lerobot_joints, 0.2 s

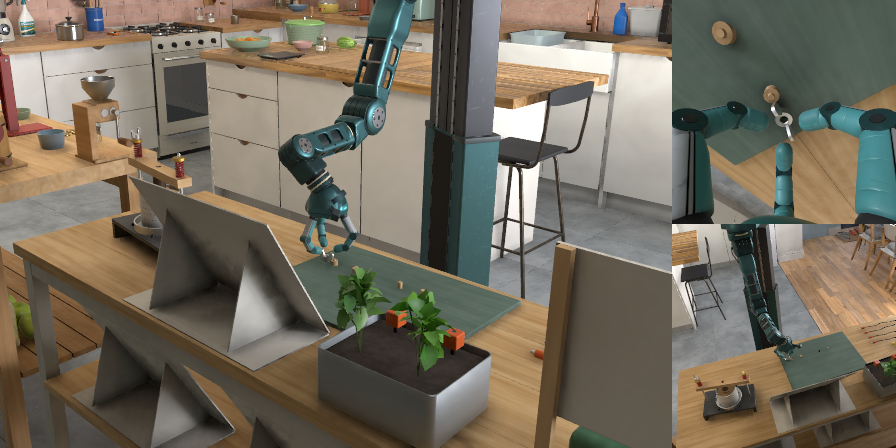R joints -33 18 71 38 -102 73, 357 261 33, 0 0 -100, 81 -58 0, 34, tips 0 -25 136, 22 13 137, -22 13 136. Torso joints 804. Base. Camera 895 1854 713, -31 -89 -34, -94 33 0
{"j1.pos": -33.3, "j2.pos": 18.0, "j3.pos": 70.9, "j4.pos": 37.8, "j5.pos": -102.3, "j6.pos": 72.8, "grip.pos": 23, "thumb_x.pos": 0.0, "thumb_y.pos": -25.5, "thumb_z.pos": 136.3, "index_x.pos": 21.7, "index_y.pos": 12.5, "index_z.pos": 136.7, "middle_x.pos": -21.9, "middle_y.pos": 12.7, "middle_z.pos": 136.4, "t1.pos": 804.1, "forward.pos": 0.0, "left.pos": 0.0, "turn_left.pos": 0.0}

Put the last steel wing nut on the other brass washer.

{"j1.pos": -33.3, "j2.pos": 18.6, "j3.pos": 65.6, "j4.pos": 37.3, "j5.pos": -98.5, "j6.pos": 70.1, "grip.pos": 23, "thumb_x.pos": 0.0, "thumb_y.pos": -25.8, "thumb_z.pos": 136.1, "index_x.pos": 21.5, "index_y.pos": 12.8, "index_z.pos": 136.8, "middle_x.pos": -21.7, "middle_y.pos": 13.0, "middle_z.pos": 137.0, "t1.pos": 804.1, "forward.pos": 0.2, "left.pos": 0.0, "turn_left.pos": 0.0}
